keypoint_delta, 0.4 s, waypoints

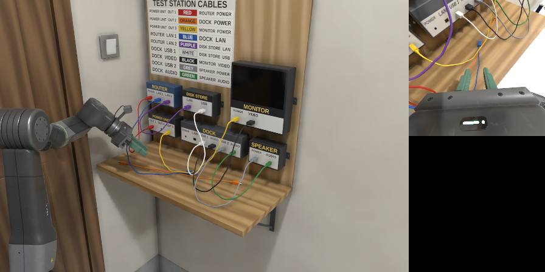R -219 524 1162, 71 70 11, 14 1 -99, 30. Base. Camera 1426, 0 37 93, 100 0 0

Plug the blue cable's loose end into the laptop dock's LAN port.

R543558513507500477493500476 B500500500
